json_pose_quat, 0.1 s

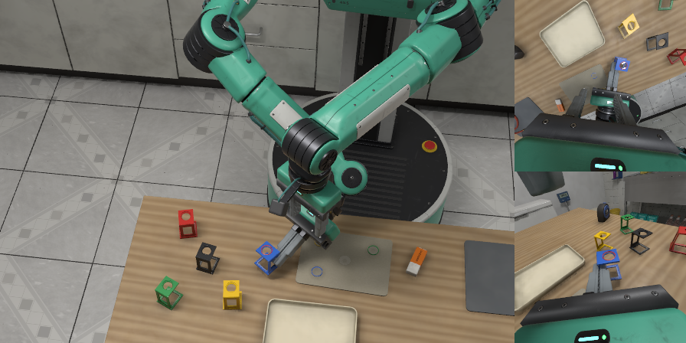R 777 -110 45, 77 -52 -38, -56 -83 0, 1. L 765 -57 178, 0 1 -100, -56 -83 -1, 51. Camera 1573 43 1382, -59 -14 -79, -20 98 -2
{"right": {"position": [0.777, -0.110, 0.045], "rotation": [0.163, 0.794, -0.242, 0.533], "gripper": 0.001}, "left": {"position": [0.765, -0.057, 0.178], "rotation": [0.005, -0.956, 0.293, 0.002], "gripper": 0.051}}

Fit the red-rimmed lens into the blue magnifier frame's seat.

{"right": {"position": [0.780, -0.116, 0.031], "gripper": 0.000}, "left": {"position": [0.765, -0.057, 0.177]}}
